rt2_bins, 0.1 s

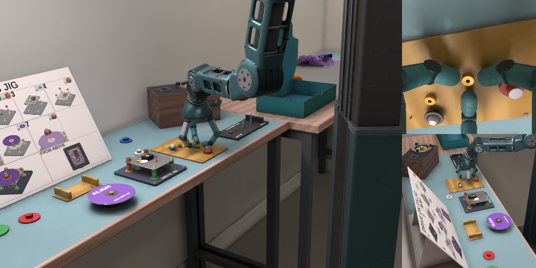R 296 -334 11, 0 0 -100, -31 95 0, 22, tips 0 -20 137, 17 10 136, -16 9 136. Base. Camera 173 1089 543, 7 -94 -32, -100 -7 -3

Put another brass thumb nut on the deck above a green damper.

0 128 128 127 128 128 128 217 128 128 128 128 128 128 128 128 128 128 128 128
